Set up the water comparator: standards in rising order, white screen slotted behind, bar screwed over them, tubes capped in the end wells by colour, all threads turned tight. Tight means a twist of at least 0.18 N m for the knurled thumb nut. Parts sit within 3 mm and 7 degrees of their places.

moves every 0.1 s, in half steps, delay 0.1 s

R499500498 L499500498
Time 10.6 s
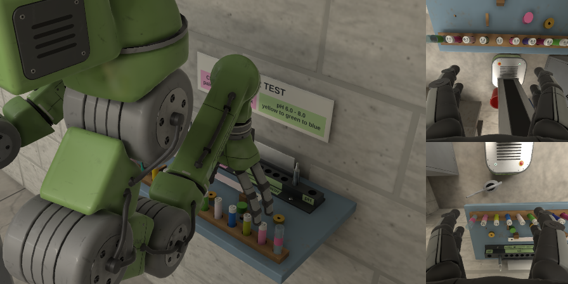C532 R512656445500600500425500566126t518426647i518574647m482574647r482426647e481621381 L457656488500600500575500434126t518574647i518426647m482426647r482574647e402620441

R499494498 L499494498
R499480498e500480500 L499478498e500480500
R499462498e500464500 L499462498e500464500
R499450498e500454500 L497452499e501456502
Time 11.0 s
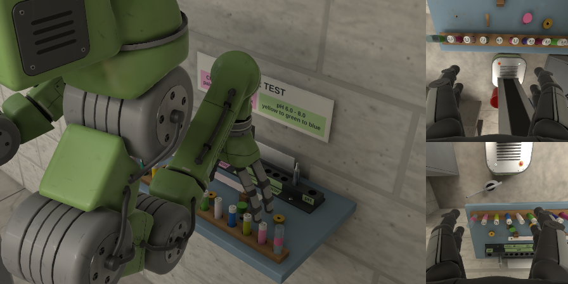C532 R512652445500600500425500566126t518426647i518574647m482574647r482426647e481617381 L457652488500600500575500434126t518574647i518426647m482426647r482574647e402616441

R499452498e500454500 L497454499e500456500
R497462499e500462500 L499462498e500460500
R497478499e500478500 L499478498e500474500
Re500490500
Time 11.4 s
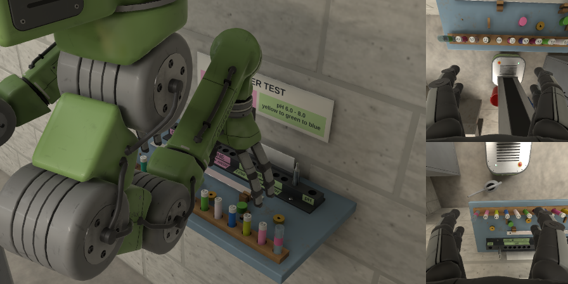C532 R512644445500600500425500566126t518426647i518574647m482574647r482426647e481610381 L456645488500600500575500434126t518574647i518426647m482426647r482574647e402608441

R500500500 L500498500
hold
hold
R506502504500498500500t500501500i500499500m500499500r500501500 L507502512500488500500t500499500i500501500m500501500r500499500
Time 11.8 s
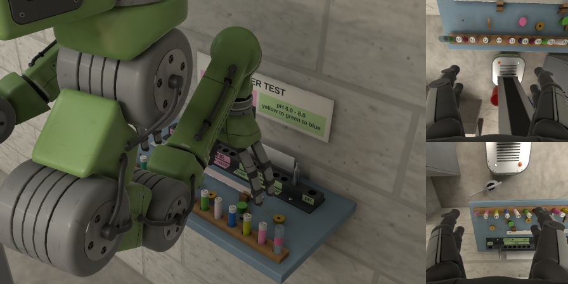C532 R512645445500600500425500566126t518426647i518574647m482574647r482426647e481609381 L457645488500600500575500434126t518574647i518426647m482426647r482574647e402608441

R513508510502496499500t500507500i500494500m500494500r500506500 L518508527500474500500t500493500i500507500m500507500r500493500
R516512513502494499500t500512500i500488500m500488500r500512500 L532514549500458500500t500488500i500512500m500512500r500488500
R519514514500494500500t500511500i500489500m500489500r500511500 L544520566500444500500t500489500i500511500m500511500r500489500
R526520519500492500500t500509499i500490499m500490499r500510499e507502510 L550520576502432499500t500491500i500511500m500511500r500489500e561518561
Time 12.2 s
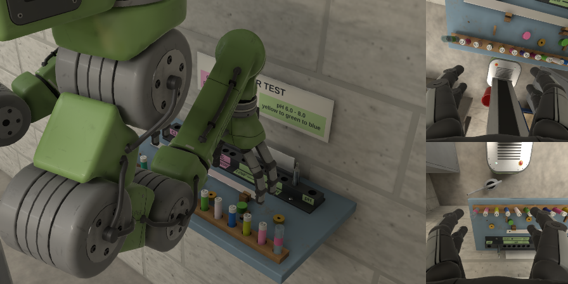C532 R515647448500600500422500563109t518437647i518563647m482563647r482437647e482611384 L463647498499600499591500458109t518563647i518437647m482437647r482563647e411611448

R533524525502490499500t500506500i500489500m500489500r500511500e506494508 L548520577502424499500t500494500i500511500m500511500r500489500e556508559
R534524529503488497500t500505500i500489500m500489500r500511500 L537514571502418499500t500495500i500511500m500511500r500489500e544498551
R535524526503486497500t500505500i500488500m500488500r500512500 L522510562502414499500t500495500i500511500m500511500r500489500e533492542
R537522519504480498500t500507500i500489500m500489500r500511500e511510515 L511506552504414498500t500493500i500511500m500511500r500489500e521492533
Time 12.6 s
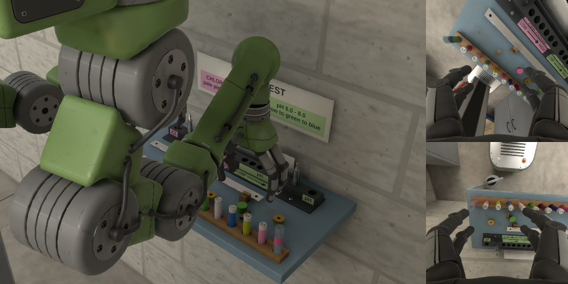C532 R523652454501600501417500556089t518445647i518550647m482550647r482450647e485611389 L471651513499600499599501514089t518555647i518450647m482450647r482550647e421611460

R540516511506472498500t500508500i500489500m500489500r500511500 L503504547504414498500t500492500i500511500m500511500r500489500
R541514509507468497500t500508500i500488500m500488500r500512500 L496502541502414499500t500492500i500512500m500512500r500488500e514502527
R542514506505468496500t500509500i500488500m500488500r500512500e507506506 L491500541502414499500t500492500i500512500m500512500r500488500e511502526
R533508501505472496500t500509500i500488500m500488500r500512500 L489498540502414499500t500491500i500512500m500512500r500488500
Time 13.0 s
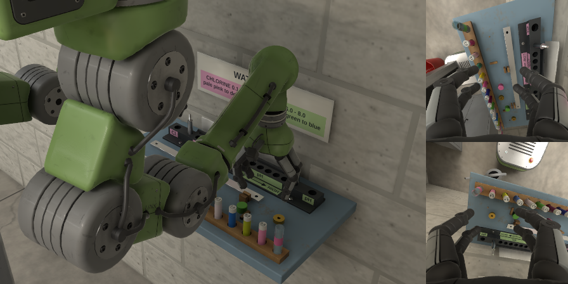C532 R531656456502600505407500537065t518455647i518536647m482536647r482464647e488612391 L471652522500600499573501569066t518545647i518464647m482464647r482536647e424611466

R524502496504476498500t500509500i500488500m500488500r500512500 L486498539502416499500t500491500i500511500m500511500r500489500e506502524
R518500492504480498500t500511500i500488500m500488500r500512500 L485498535502424499500t500489500i500506500m500506500r500494500e505500522
R516500491504482498500t500512500i500494500m500494500r500506500 L486498528500436500500t500488500i500504500m500504500r500496500
R508500492504488498500t500512500i500494500m500494500r500506500 L491498515500462500500t500495499i500502499m500502499r500498499
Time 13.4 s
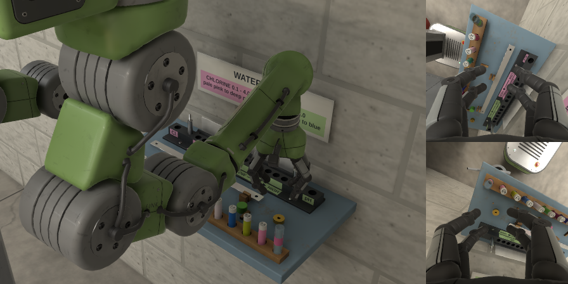C532 R536657455502600508402500522038t518468647i518523647m482523647r482477647e489612391 L468652530500600499526501597043t518532647i518473647m482473647r482527647e425611470

Rt500512500 Lt500492498i500515496m500515496r500485496
Rt500507498i500486496m500486496r500514496 Lt500497500i500501500m500501500r500499500
Rt500502500i500499500m500499500r500501500 L499498498500500500500t500494499i500507498m500507498r500493498
Rt500503499i500496499m500496499r500504499 Lt500499501i500494502m500494502r500506502
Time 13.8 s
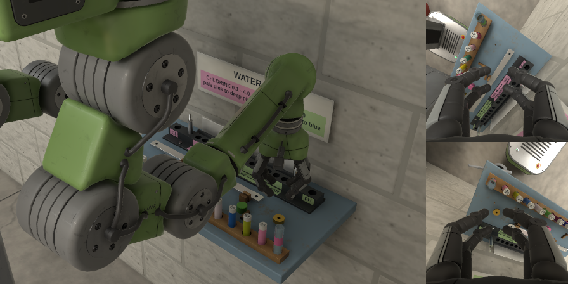C532 R536657455502600509402500520019t518479646i518514645m482514645r482486645e489612390 L468652531500600500520500598030t518526646i518480646m482480646r482520646e425611471

Rt500502501i500505502m500505502r500495502 Li500495501m500495501
hold
R499498498 L498498496
R498498496i500502500m500502500r500498500 Lr500501500
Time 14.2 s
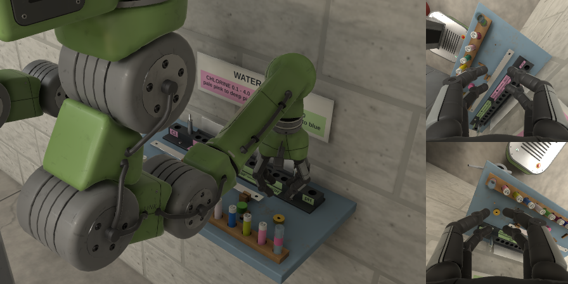C532 R537657455502600509402500520021t518481647i518518647m482518647r482482647e489612391 L467652531500600500520501598034t518525647i518475646m482475646r482524647e425611471

hold
hold
hold
hold
B500506500
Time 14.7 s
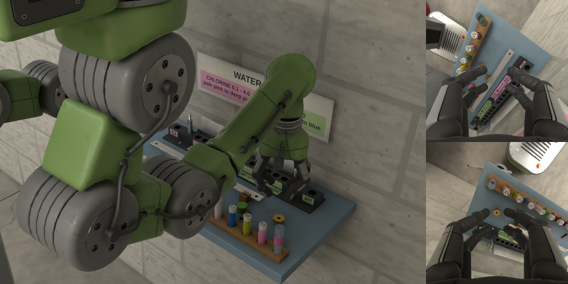C532 R536657455502600509402500520022t518481647i518519647m482519647r482481647e489612390 L467652531500600500520500598034t518526647i518475646m482475646r482525647e425611471

B499516500
L496498500 B498528500
B497539500
B496548500
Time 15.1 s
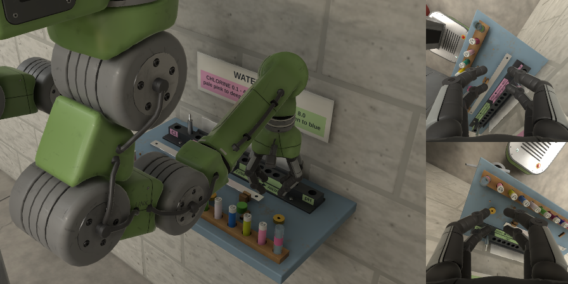C532 R529657460501600509402500520022t518481647i518520647m482520647r482480647e481612397 L460651536499600500520500598034t518526647i518475646m482475646r482525647e416611477

B496555500
B496559500
B496560500
B496560500
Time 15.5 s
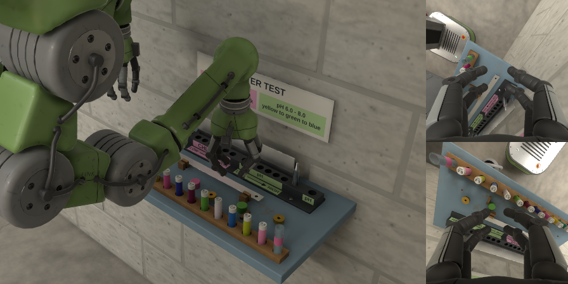C532 R509656476502600509402500520022t518481647i518520647m482520647r482480647e462612411 L440652552500600500520500598034t518526647i518475646m482475646r482525647e397611491

B496556500
B496551500
B497544500
B498535500
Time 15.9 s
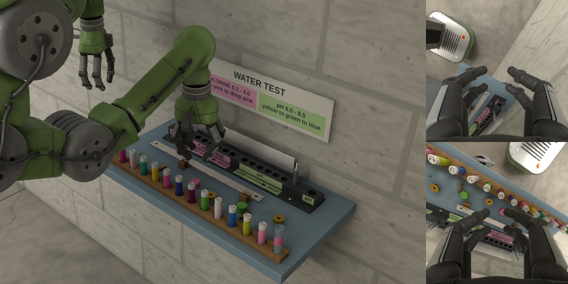C532 R491656489502600508402500520022t518481647i518520647m482520647r482480647e444612424 L422652565500600499520501598034t518526647i518475646m482475646r482525647e380611504

B498523500
B499511500
hold
hold
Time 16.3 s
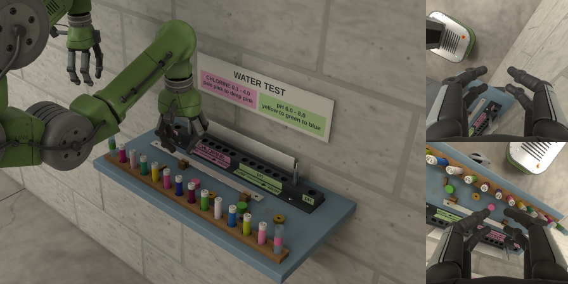C532 R486656493502600508402500520022t518481647i518520647m482520647r482480647e439612428 L417652569500600499520501598034t518526647i518475646m482475646r482525647e375611508

hold
hold
R493496503
hold
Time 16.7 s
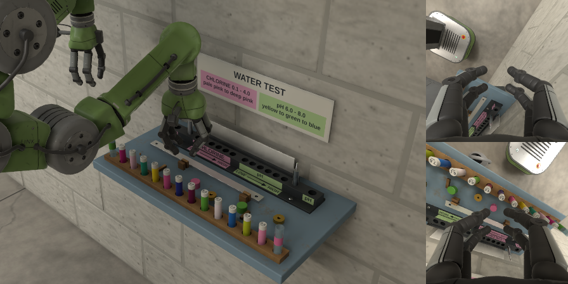C532 R487657492502600509402500520022t518481647i518520647m482520647r482480647e439612428 L418652568500600500520500598034t518526647i518475646m482475646r482525647e375611508

hold
hold
hold
hold
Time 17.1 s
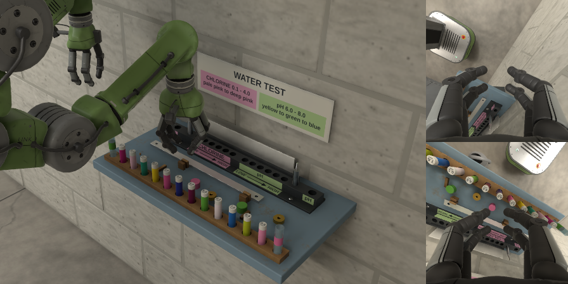C532 R487656493502600509402500520022t518481647i518520647m482520647r482480647e439612428 L418652568500600499520501598034t518526647i518475646m482475646r482525647e375611508

R506500508498492496500t500504500i500496500m500496500r500504500
R514502522498482490500t500505498i500493498m500493498r500507498e511512521 Le501498502
R527512543496466480500t500515494i500479491m500479491r500521491
R539522560496452469500t500502499i500497499m500497499r500503499
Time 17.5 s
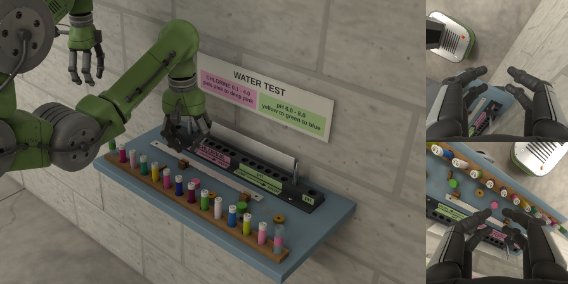C532 R490658497508599507401507507007t518488644i518511644m482511644r482489644e441614432 L418652568500600500520500598034t518526647i518475646m482475646r482525647e375611508

R549528573498440464500t500508497i500488495m500488495r500512495
R554532575500436461500t500494503i500509504m500508504r500492504
R556532574507434460500i500508504
R557532571513434460500t500494503i500509504
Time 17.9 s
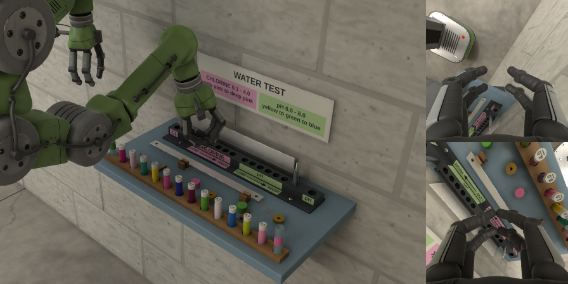C532 R502664513529595515412532465007t518488645i518511645m482511645r482489645e444617439 L418652568500600500520500598034t518526647i518475646m482475646r482525647e375611508

R557532567519438463500
R554530560521442467500
R540524544518456475500
R529518527513472484500
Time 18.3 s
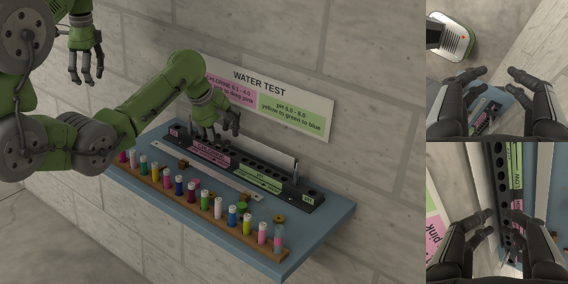C532 R513670527538584539441554440013t518485647i518515646m482515646r482485646e445623439 L418652568500600500520500598034t518526647i518475646m482475646r482525647e375611508

R514510512508486492500
hold
hold
hold
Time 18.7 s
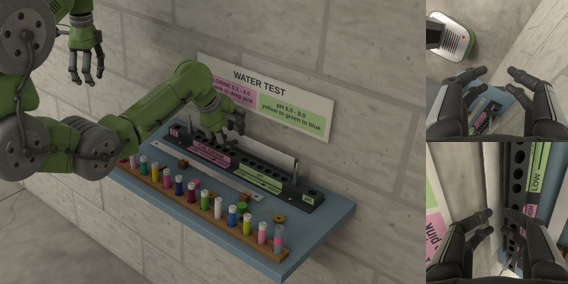C532 R514672528538582543447558438014t518485647i518515646m482515646r482485646e446624438 L418652568500600500520500598034t518526647i518475646m482475646r482525647e375611508

hold
hold
R508506509
R516510522
R520508526
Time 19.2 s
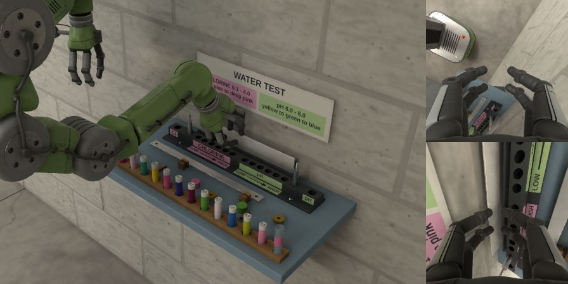C532 R516672530538582544447558438014t518485647i518515646m482515646r482485646e447624440 L418652568500600500520500598034t518526647i518475646m482475646r482525647e375611508

R518506523
R514508513
R507512506
R500514500
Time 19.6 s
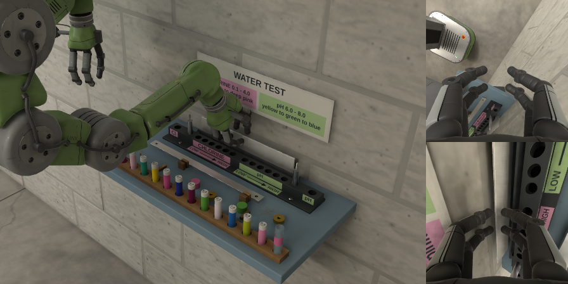C532 R519675534538582543446558438014t518485647i518515646m482515646r482485646e450623444 L418652568500600500520501598034t518526647i518475646m482475646r482525647e375611508

R497514497498500501500
R495508493491500508500
R492500492481500517500
R491496489475500522500
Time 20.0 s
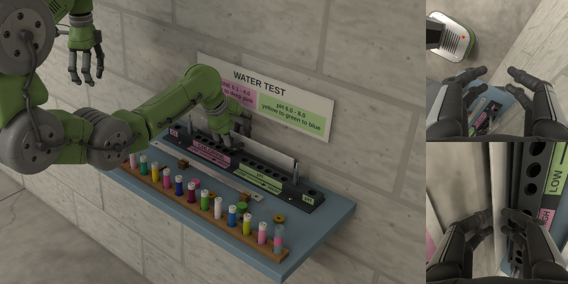C532 R519677534536584541445555437014t518485647i518515646m482515646r482485646e451622445 L418652568500600500520500598034t518526647i518475646m482475646r482525647e375611508

R491494489475500522500
R492496491485500515500e523466527
Re510482513
R498498496498500501500
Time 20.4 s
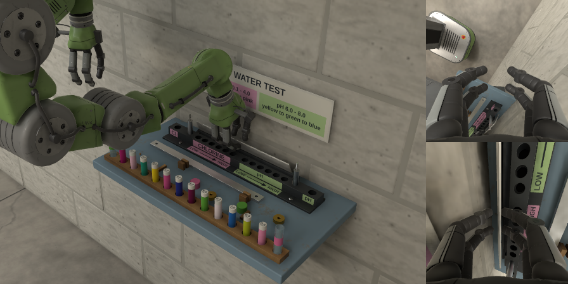C532 R517677532524593528439536430014t518485647i518515647m482515646r482485646e456616452 L418652568500600499520501598034t518526647i518475646m482475646r482525647e375611508

hold
R499496498
hold
Rt500503500i500497500m500498500r500502500
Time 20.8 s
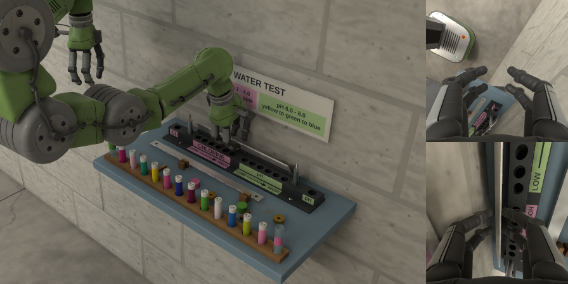C532 R517677532524593527439536429014t518485647i518515647m482515646r482485646e456615452 L418652568500600500520500598034t518526647i518475646m482475646r482525647e375611508

Rt500505500i500495500m500496500r500504500
Rt500505500i500495500m500496500r500504500
Rt500505500i500494500m500496500r500504500
Rt500505500i500494500m500495500r500504500
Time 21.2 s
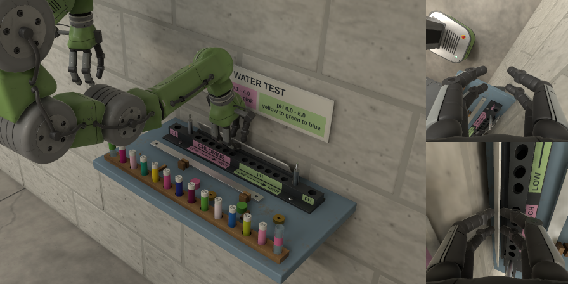C532 R517677532524593527439536429005t518490647i518511647m482511646r482489646e456615452 L418652568500600499520501598034t518526647i518475646m482475646r482525647e375611508

Rt500505500i500494500r500504500
Rt500500499i500499499m500495500r500505500
Rt500505498i500492497m500495498r500505498
Rt500512494i500481490m500484492r500515492
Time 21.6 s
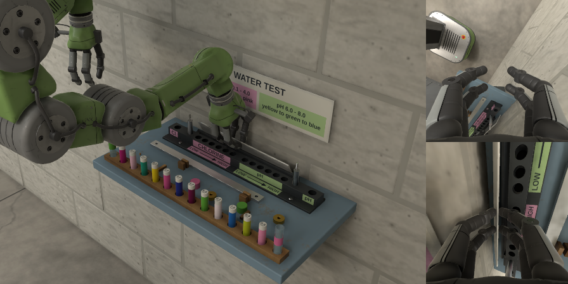C532 R517677532524593527439536429002t518492647i518510648m482509647r482491647e456615452 L418652568500600500520500598034t518526647i518475646m482475646r482525647e375611508

Rt500519490i500472484m500475485r500525485
R499496498t500521488i500469481m500473483r500527483 L499500498
R499478498t500520489i500470482r500526484 L508510499500506496500
R499456498 L520520500498514490500
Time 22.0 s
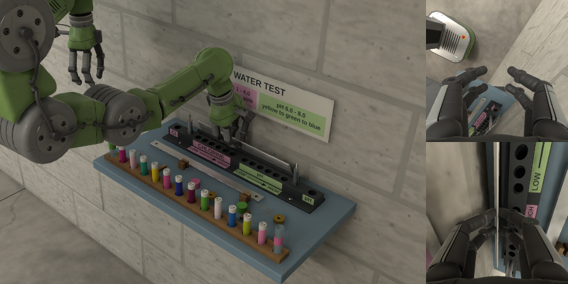C532 R517677532523593527439536429000t518494646i518508647m482507646r482493646e456615452 L418652568500600500520500598034t518526647i518475646m482475646r482525647e375611508

R499426498r500526485 L530534500496520485500
R497406497 L536540502494524481500
R489404494 L538544501493526479500
R476418489497500503500 L538544503493528479500
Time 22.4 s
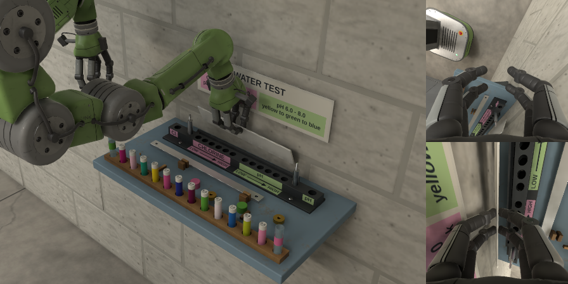C532 R517661531524593527439536430000t518494646i518508647m482507646r482493646e456610452 L425660569511599495535501594034t518525647i518475646m482475646r482525647e376616511

R448446481494500507500 L540546502493528479500
R421476479489500509500 L540546502492528482500
R408500498480500515500 L540546502490526482500
R403512522475500522500 L542548502490526482500
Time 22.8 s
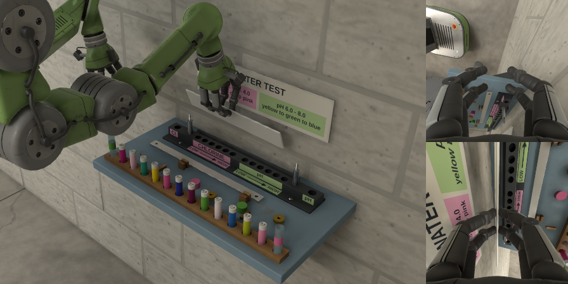C532 R507652528520595524438531428000t518494646i518508647m482507646r482493646e452608450 L433668569520597487551501586034t518525647i518475646m482475646r482525647e378619514

R402520540472500525500 L549554492491522484500
R407528542472500525500 L553556482493518488500
R425538532478500520500 L544544475497510493500
R443550520485500515500 L530528474
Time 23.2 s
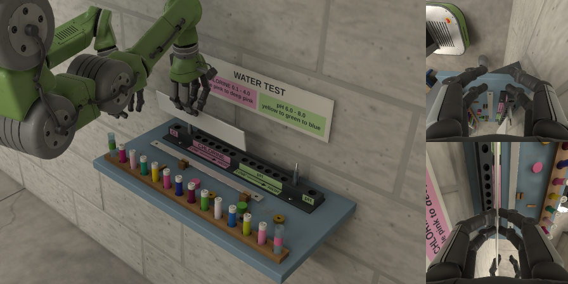C532 R485657536503600503434504425000t518494646i518508647m482507646r482493646e451601464 L444681568527593475565501576034t518525647i518475646m482475646r482525647e383620519

R465556509491500510500 L515510480501500497500
R482556503
R495550498
R499542498 L499500498
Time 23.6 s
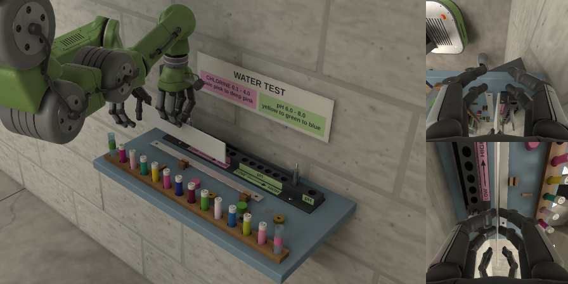C532 R479668538497600496434496425000t518494646i518508647m482507646r482493646e451603468 L447683565528593475566500576034t518525647i518475646m482475646r482525647e383621518

R501524497500500500500 L499500498
R501508497
hold
hold
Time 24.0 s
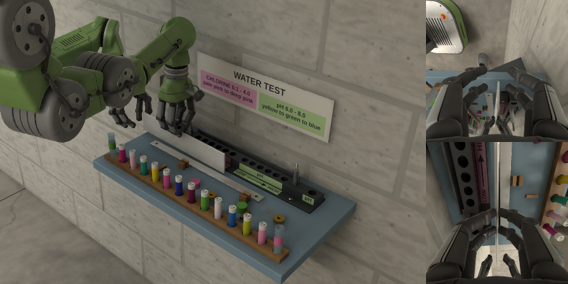C532 R479674538497600496434495425000t518494646i518508647m482507646r482493646e451605468 L447683565528593475565500576034t518525647i518475646m482475646r482525647e383621518

hold
hold
R499500498499496503500 L512500486t500497500i500502500m500502500r500497500
R502502499497494503500 L525502476t500495500i500505500m500505500r500495500
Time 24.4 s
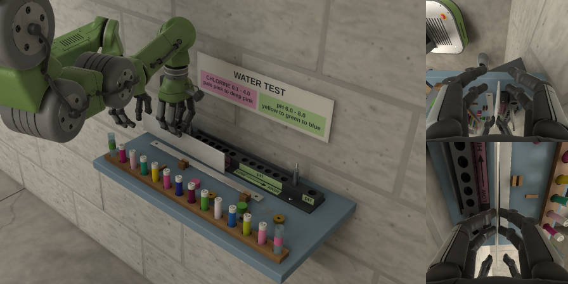C532 R478674538497600496434495425000t518494646i518508647m482507646r482493646e451605469 L447683565528593475565500576034t518525647i518475646m482475646r482525647e384621518

R502504499 L537504465t500495500r500494500
R501506497 L542504460t500495500i500505500m500505500r500494500
R498506496 L536502463t500495500i500505500m500505500r500495500
L524500475t500498499i500503499m500503499r500497499
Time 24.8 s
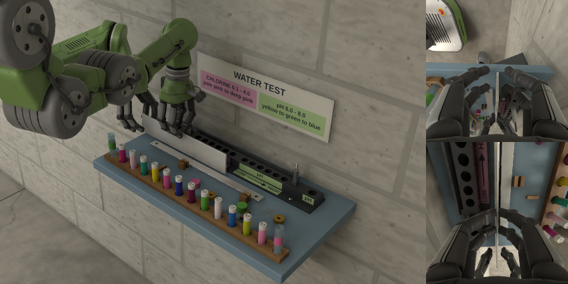C532 R479675538496600495436493423000t518494646i518508647m482507646r482493646e452605470 L455684558528593475566500576023t518519647i518480646m482480646r482518647e386621515

L512500486t500491497i500512496m500512496r500487495
Lt500498499i500502499m500502499r500497499
Lt500493498i500510497m500510497r500489497
Lt500503502i500496503m500496503r500506503
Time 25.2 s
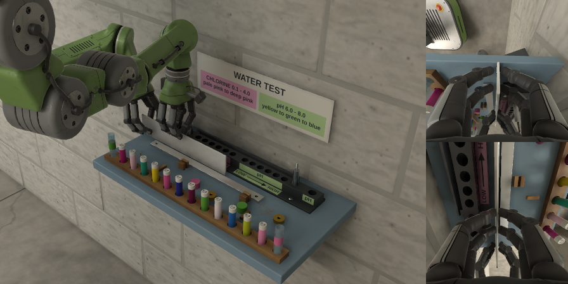C532 R479676538496600495436493423000t518494646i518508647m482507646r482493646e452605470 L458685555528593475565500576009t518513645i518488644m482488644r482510644e387622514

Li500496502m500496502r500506502
Lr500508502
Lr500503501
Lt500501500r500501500
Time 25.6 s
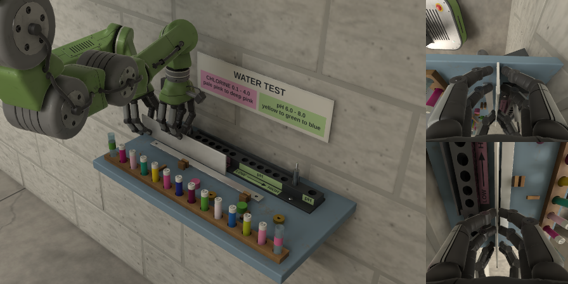C532 R479676538496600495436493423000t518494646i518508647m482507646r482493646e452605470 L458685556528593475565500576015t518515647i518485646m482485646r482516647e387622514

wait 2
Lt500495500i500504500m500504500r500495500
hold
Lt500495500i500504500m500504500r500495500
Lt500495500i500505500m500505500r500495500
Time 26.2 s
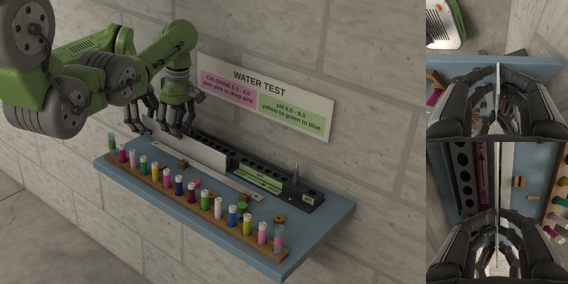C532 R479676538496600495436493423000t518494646i518508647m482507646r482493646e452605470 L458685556528593475565500576007t518511647i518488646m482488646r482512647e387622514

Lt500495500r500495500
Lt500495500i500505500m500505500r500495500
L499498498t500500499i500505500m500505500r500495500
Lt500495497i500506497m500506497r500494497
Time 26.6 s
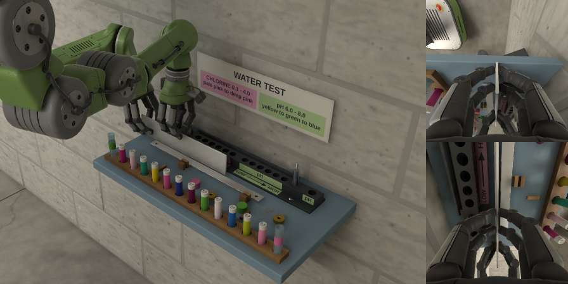C532 R479676538496600495436493423000t518494646i518508647m482507646r482493646e452605470 L458684556528593475565500576001t518508647i518491647m482491647r482508648e387622514

Lt500487494i500516492m500516492r500483491
Lt500480490i500525485m500525485r500473484
R500498496 Lt500480489i500527484m500527484r500472483
hold
hold
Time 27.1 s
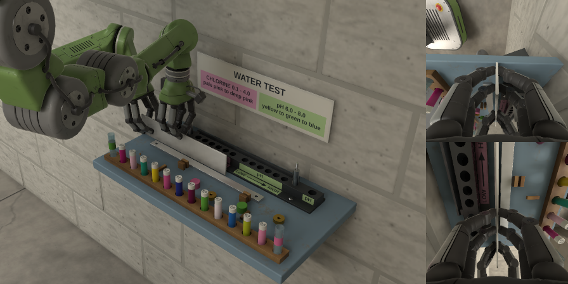C532 R479675538496600495436493423000t518494646i518508647m482507646r482493646e452605469 L458685556528593475566500576000t518506646i518492646m482493646r482506646e387622514

Li500527484
hold
R499498498500500500500t500510495i500484492m500486493r500514493
Rt501500500i500499500m500499500r500501500
R498496496t500499500i500501500m500501500r500499500
Rt500499500i500501500m500501500r500499500
R500490496t500499499i500502499m500501499r500499499
R500474496t500498499i500502499m500502499r500498499
